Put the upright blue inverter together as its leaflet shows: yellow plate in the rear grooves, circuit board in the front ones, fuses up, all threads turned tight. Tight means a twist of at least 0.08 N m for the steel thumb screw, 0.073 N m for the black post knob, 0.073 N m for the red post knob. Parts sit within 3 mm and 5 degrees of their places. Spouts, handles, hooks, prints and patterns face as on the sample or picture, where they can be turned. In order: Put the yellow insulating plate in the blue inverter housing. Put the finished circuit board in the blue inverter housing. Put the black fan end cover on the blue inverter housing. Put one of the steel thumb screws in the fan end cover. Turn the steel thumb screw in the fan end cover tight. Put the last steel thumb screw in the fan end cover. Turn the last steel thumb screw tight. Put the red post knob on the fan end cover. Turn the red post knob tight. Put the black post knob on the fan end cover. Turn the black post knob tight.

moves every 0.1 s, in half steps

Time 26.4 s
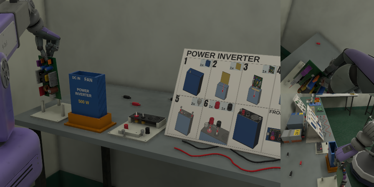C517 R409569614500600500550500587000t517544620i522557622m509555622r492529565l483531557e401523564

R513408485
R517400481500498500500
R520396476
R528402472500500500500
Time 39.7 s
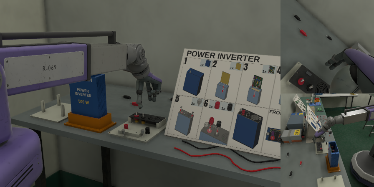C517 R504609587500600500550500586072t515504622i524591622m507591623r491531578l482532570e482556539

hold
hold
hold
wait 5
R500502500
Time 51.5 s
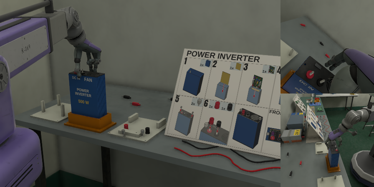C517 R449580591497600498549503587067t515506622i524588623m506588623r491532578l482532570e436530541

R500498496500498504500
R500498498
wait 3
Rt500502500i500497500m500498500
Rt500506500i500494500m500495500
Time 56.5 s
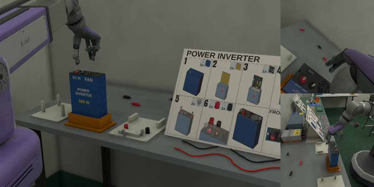C517 R449568591497600498549503587067t515502622i521594622m505575621r492531578l482532570e437520541

Rt500488500i494510497m501462468
hold
hold
Rm500497495
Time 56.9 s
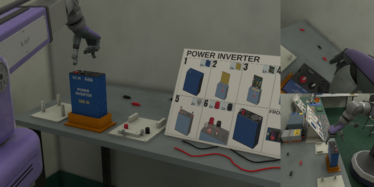C517 R449568591497600498549503587065t515490622i516603619m506537590r492531578l482532570e437520541

hold
R506498496t500504500i500497501
R515500489t500507500i500494502
R534504477t500509500i500491503
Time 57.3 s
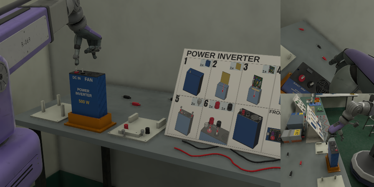C517 R451568589497600498549503587057t515495622i516599620m506536587r492531578l482532570e438520540

R557508461t500510500i500490503
R574512450500498500500t500511500i499490502
R590516441t500511500i499490502
R593528438502492498500t500510500i500490501
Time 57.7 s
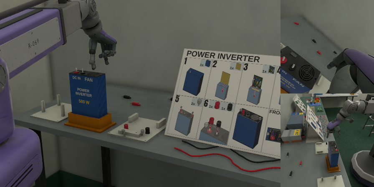C517 R466571580497600498548503588037t515508622i515586623m506536587r492531578l482532570e449523532

R588542441502486498500t500507500i500489501
R580558446500478498500t500506500i500489500
R572574452500472498500t500505500i500490500
R569584454502466498500t500505500
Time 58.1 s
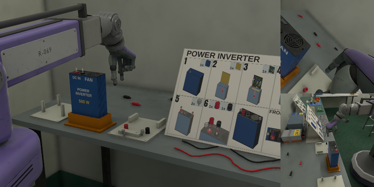C517 R482584569498600499532502595023t515516622i515573623m506536587r492531578l482532570e465532521

R565588457502464498500t500506500i500496500
R565590457502464498500t500507500
R565590459502464498500t500499499i500495499m500500499r500500499
R559582461502466498500t501505498i501491499m501499497r500499496l501500498
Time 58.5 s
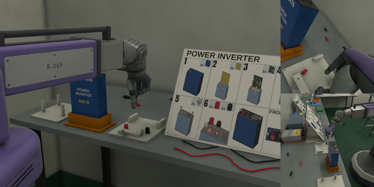C517 R495602561499600500508500600016t515521622i515567623m506536587r492531578l482532570e481548513

R551572466500470498500t500503500i500501500m501500500r500500499l500500501
R540556473500476498500t500503500i500501500l500500501
R527536482500484500500t500506499i500497499m500500498r500500498l501500499
R513520489500492500500t500501500i500503500m499501500r500500501l500501501
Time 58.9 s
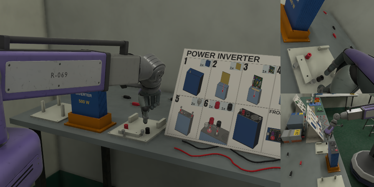C517 R503613556500600500493500600008t515527621i516565622m507536585r492531577l482532569e492558510

Ri499504501r500500501
hold
Rm500500501
hold
hold
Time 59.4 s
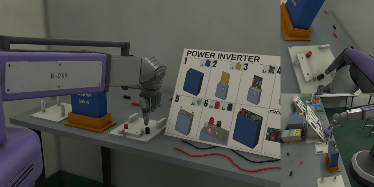C517 R503614556500600500492500600013t515526622i515570623m506537587r492531578l481533571e493559509

R494510500
R488526503
R486538505
R488544503
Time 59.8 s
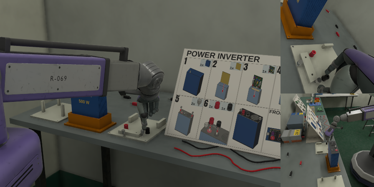C517 R501619557500600500492500600013t515525622i515570623m506537587r492531578l481533571e492563510

R492536501
R496526500
hold
hold
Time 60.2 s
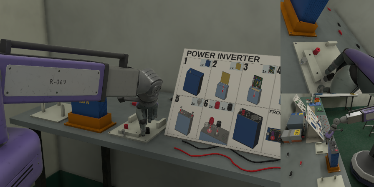C517 R500624557500600500492500600013t515525622i515570623m506537587r492531578l481533571e491568510

hold
R502500498
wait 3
Rt500503500i501494499
Rt500505500i501492499
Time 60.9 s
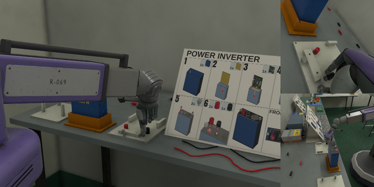C517 R500624557500600500492500600011t515526622i515568623m506537587r492531578l481533571e491568510

Ri501495499
Rt500504500i499500500
Rt500504500i500502500
Rt500504500
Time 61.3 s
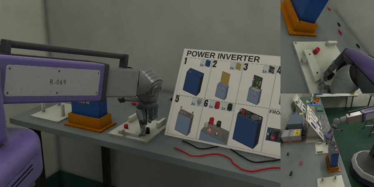C517 R500624557500600500492500600004t515532622i515564622m506537587r492531578l481533571e491568510

Rt500504500
Rt500504500i500501500
Rt499504500i499502501
hold
